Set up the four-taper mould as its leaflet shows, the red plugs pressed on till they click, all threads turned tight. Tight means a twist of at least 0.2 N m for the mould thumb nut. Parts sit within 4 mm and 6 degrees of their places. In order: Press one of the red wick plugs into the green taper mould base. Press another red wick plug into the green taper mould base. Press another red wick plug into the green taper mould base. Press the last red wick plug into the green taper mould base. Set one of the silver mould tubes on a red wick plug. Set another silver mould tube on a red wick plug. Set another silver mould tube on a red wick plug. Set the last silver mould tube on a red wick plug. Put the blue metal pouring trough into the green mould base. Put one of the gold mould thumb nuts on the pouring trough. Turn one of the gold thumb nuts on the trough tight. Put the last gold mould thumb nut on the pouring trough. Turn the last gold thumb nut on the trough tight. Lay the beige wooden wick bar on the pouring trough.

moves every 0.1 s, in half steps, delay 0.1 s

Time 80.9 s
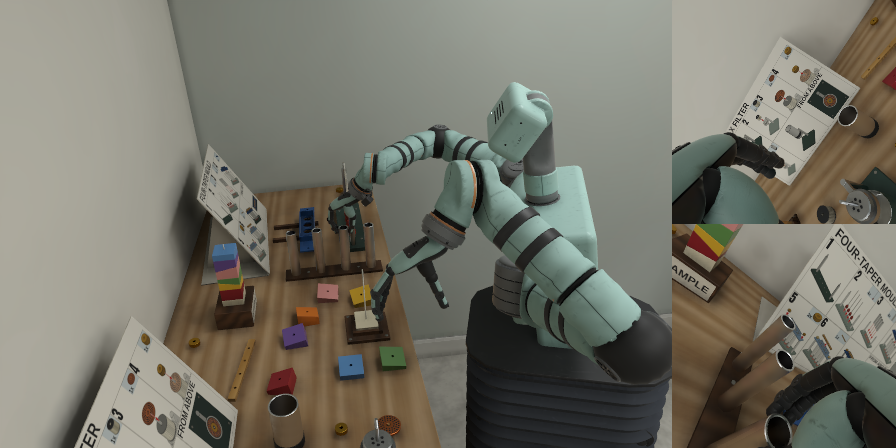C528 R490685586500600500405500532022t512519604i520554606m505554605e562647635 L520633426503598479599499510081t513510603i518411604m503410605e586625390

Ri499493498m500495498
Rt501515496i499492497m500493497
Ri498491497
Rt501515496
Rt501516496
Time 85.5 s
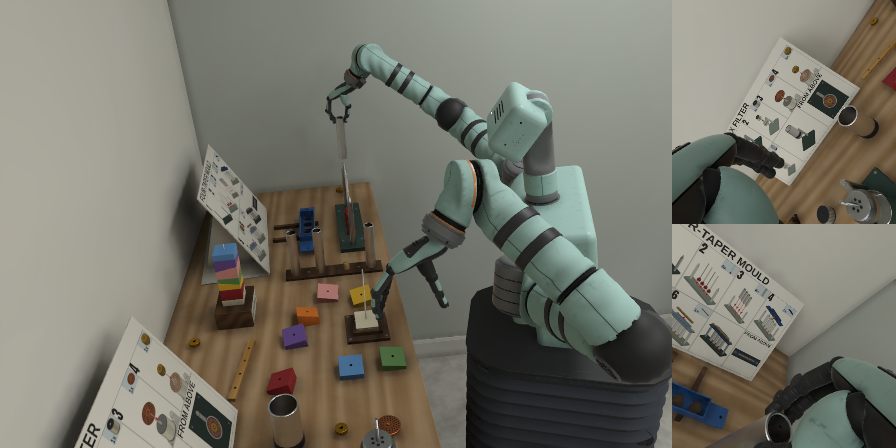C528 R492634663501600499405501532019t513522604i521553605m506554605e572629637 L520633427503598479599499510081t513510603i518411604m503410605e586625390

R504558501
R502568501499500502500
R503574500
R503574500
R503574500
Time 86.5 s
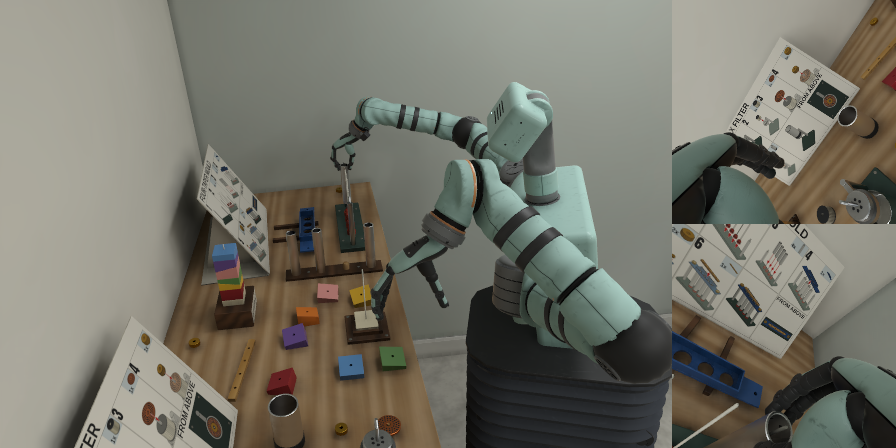C528 R493674664500600499405501532019t514522604i521553605m506554605e585646645 L520633427503598479599499510081t513510603i518411604m503410605e586625390

R501530498
R501520498
R503508497
hold
R503498500
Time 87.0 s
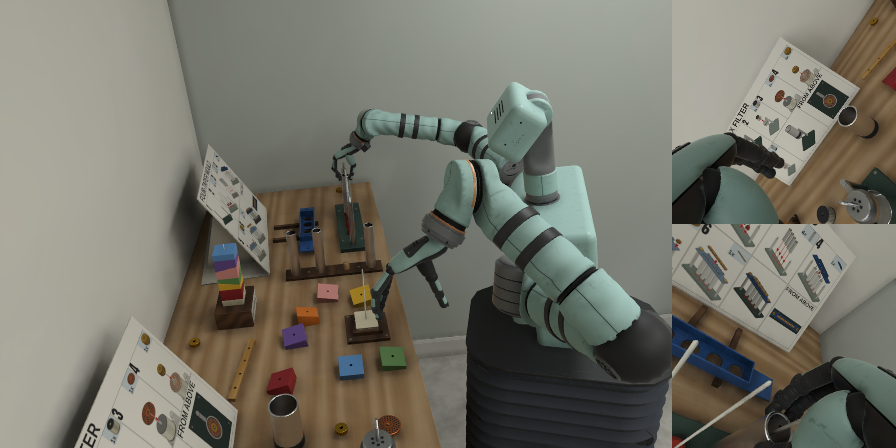C528 R492681664500600499405501532019t514522604i521553605m506554605e586649646 L520633427503598479599499510081t513510603i518411604m503410605e586625390

hold
Rt501515495i498491497m500494497
R501496498t500505499i499497499m500498499
Rt500499500i500501500m500501500
Rt500499500i500501500m500501500
Rt500499500i500502500m500502500
Rt500498500i500502500m500502500
Rt500495500i500507500m500506500
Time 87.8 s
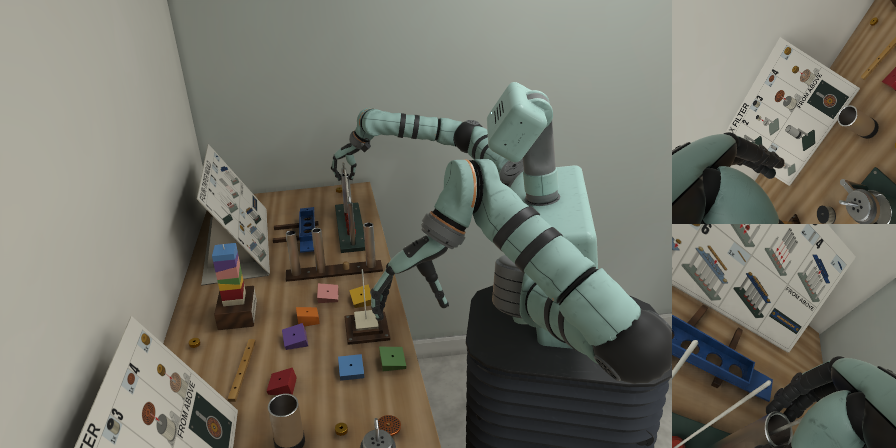C528 R492681664500600499405501532024t513519604i521555606m506556605e586649646 L520633427503598479599499510081t513510603i518411604m503410605e586625390

Rt500492500i499510500m500509500
R503492500t500495500
R503476500
R501460498
R501452498
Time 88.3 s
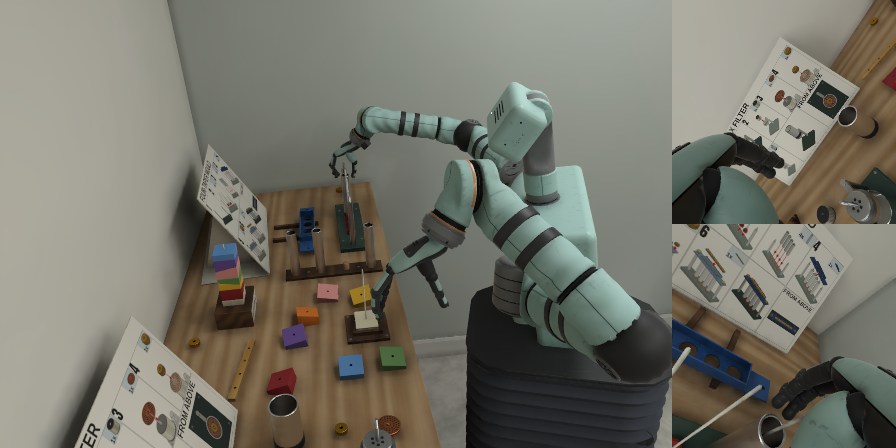C528 R493678664500600499405501532040t513513604i520565606m506565605e586648646 L520633427503598479599499510081t513510603i518411604m503410605e586625390

R503448497
R503444497t499500500
R503442497
R505438485500496500500
R508440470500492500500
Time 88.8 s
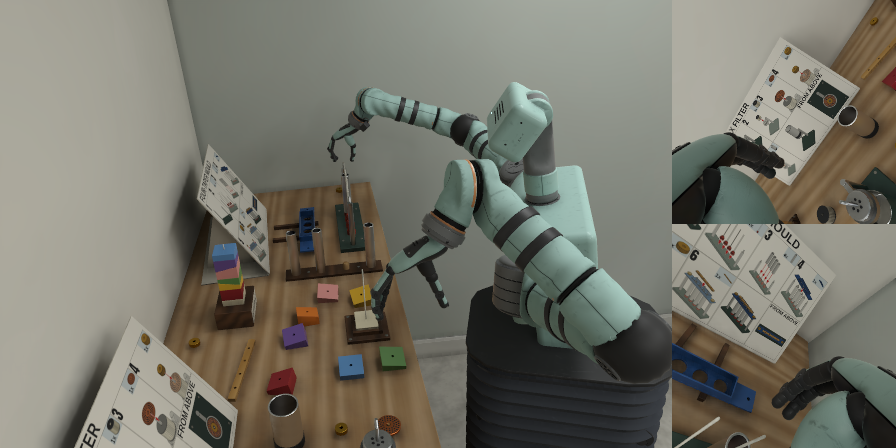C528 R493663663500600498405501532040t513513604i520566606m506565605e584643645 L520633427503598479599499510081t513510603i518411604m503410605e586625390

R512456439502484501500
R517474412502478501500
R522488398500474500500
R523494390498470499500
R521498389498470499500
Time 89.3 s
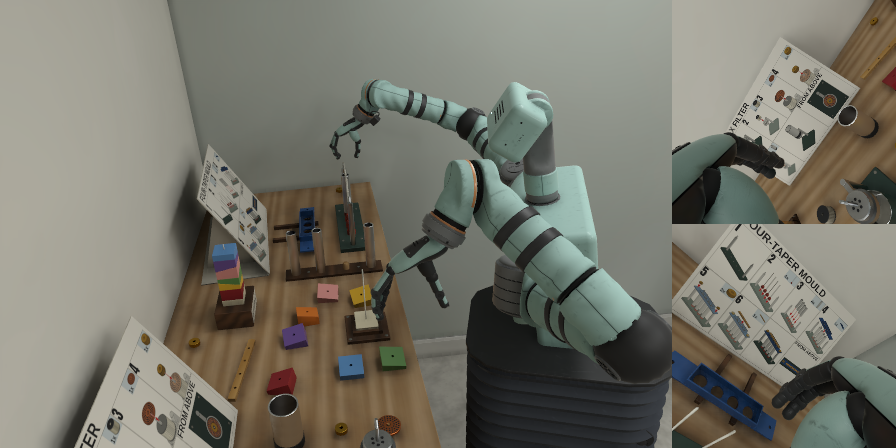C528 R497655642500600500401500513040t512513604i520566606m506565605e587639645 L520633427503598479599499510081t513510603i518411604m503410605e586625390

R521498389498470499500
R521498386498470499500
R522498385498470499500
R523500388497470500500
R523506390497470500500
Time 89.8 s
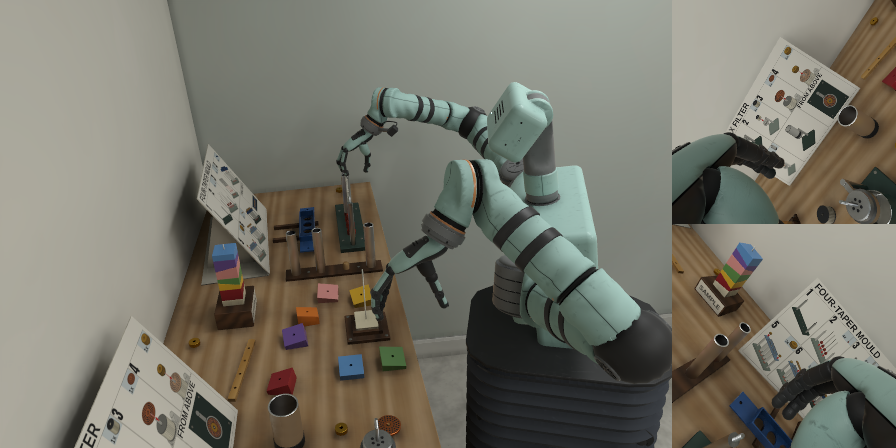C528 R502655612500600501401500486040t512513604i520566606m506565605e588639645 L520633427503598479599499510081t513510603i518411604m503410605e586625390

R522518398498472499500
R518532408498474499500
R513556435497482500500
R510574464497490500500
R506572484
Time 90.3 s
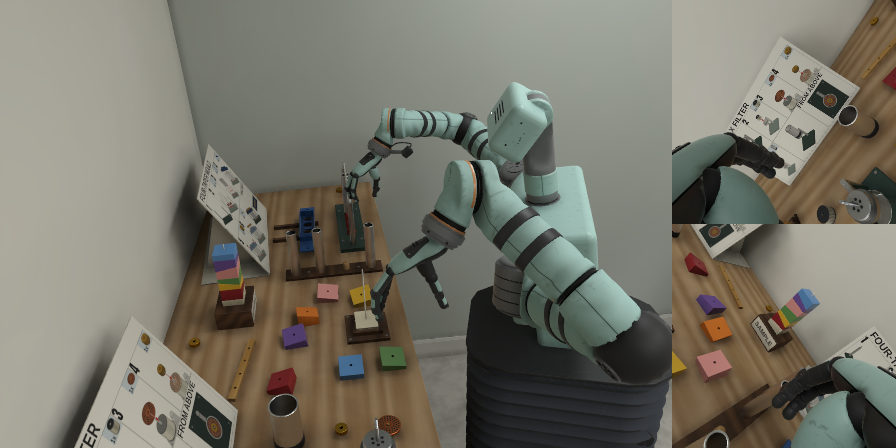C528 R507666589500600500406500465040t512513604i520566606m506565605e582642644 L520633426503598479599499510081t513510603i518411604m503410605e585625390

R503558497500498500500
R503532500
hold
hold
hold
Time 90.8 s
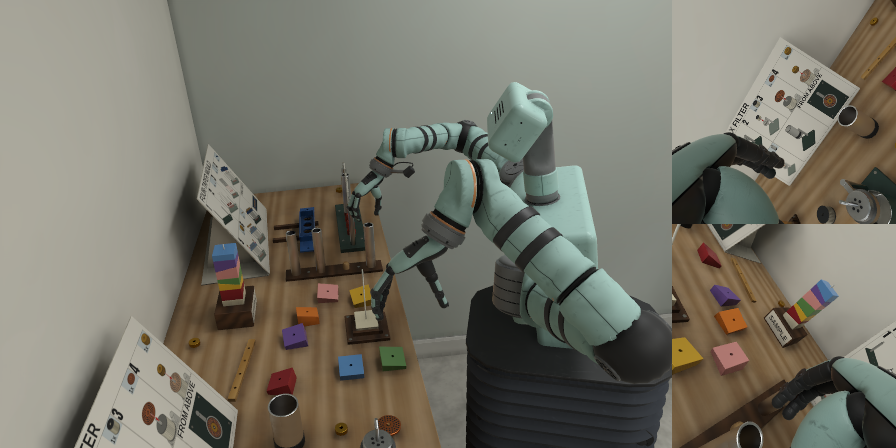C528 R507676588500600500407500464040t512513604i520566606m506565605e583648645 L520633427503598479599499510081t513510603i518411604m503410605e586625390

R503516500
R504536498
R505538497498500499500
R504532498
R503518500
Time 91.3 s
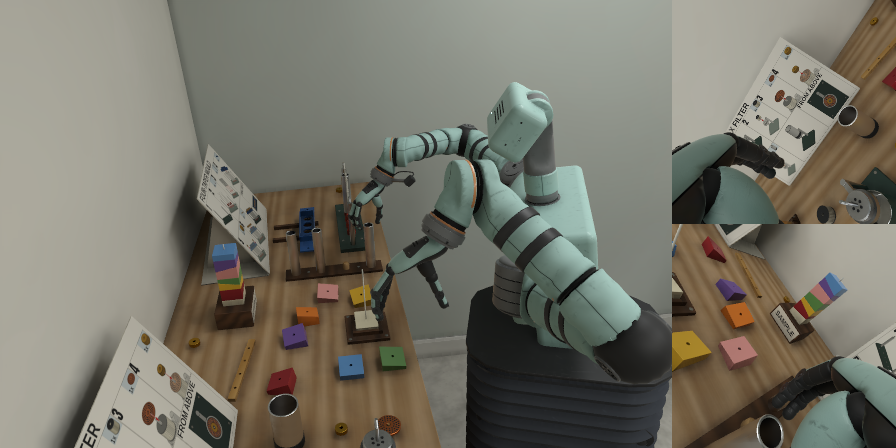C528 R508684588501600500407500464040t512513604i520566606m506565605e583651645 L520633427503598479599499510081t513510603i518411604m503410605e586625390

R503504500
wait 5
R502498501
hold
hold
Rt500503500i500496500m500498500
Rt500505500i500494500m500495500
Rt500505500i500494500
